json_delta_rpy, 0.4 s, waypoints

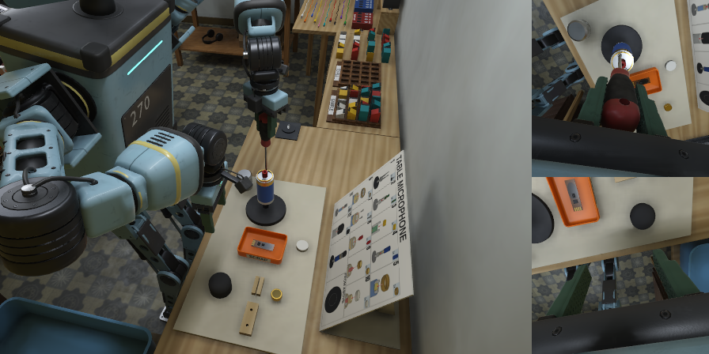R 334 -218 251, 0 -1 -100, 3 -100 1, 74. L 394 28 322, 0 0 -100, 84 -54 0, 31. Base. Camera 582 -687 889, -18 68 -71, 97 24 -2

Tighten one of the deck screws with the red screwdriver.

{"right": {"position": {"x": 0.8, "y": 0.3, "z": 0.4}}, "left": {"position": {"x": 3.1, "y": -0.9, "z": -3.1}, "rotation": {"roll": 0.1, "pitch": -0.2, "yaw": -51.9}, "grip": 0.00}, "base": {"forward": 0.0, "left": -0.1, "turn_left": 0.0}}
